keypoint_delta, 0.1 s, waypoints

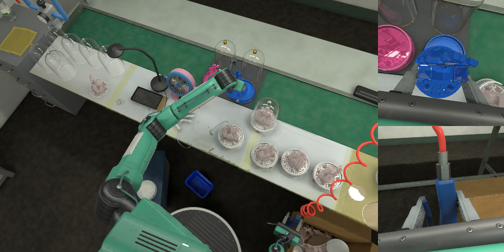R 357 1440 82, 55 36 75, 83 -16 -53, 53. L 96 1123 667, 27 88 39, 87 -5 -49, 71. Base. Camera 2012, -11 92 38, 99 11 0

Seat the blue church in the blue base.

R499500500505497497498499502 L539504525478512498485505486 B501500500
